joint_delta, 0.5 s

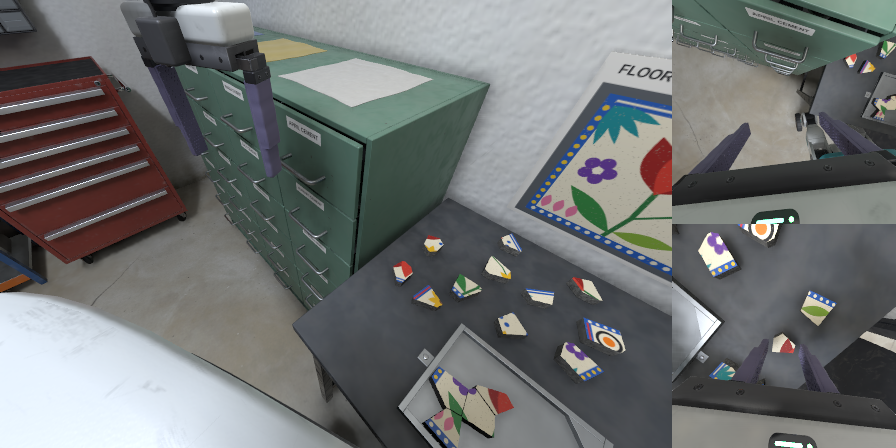R joints 70 95 -80 116 -93 80 10, 329 -462 51, 1 0 -100, 21 -98 0, 57. L joints -16 131 36 107 131 -91 36, 374 303 312, 0 0 -100, 0 -100 0, 128. Torso joints 330. Base. Camera 143 33 500, 63 29 -72, 41 -91 0

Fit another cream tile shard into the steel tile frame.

R478490482491483466508500 B500500500
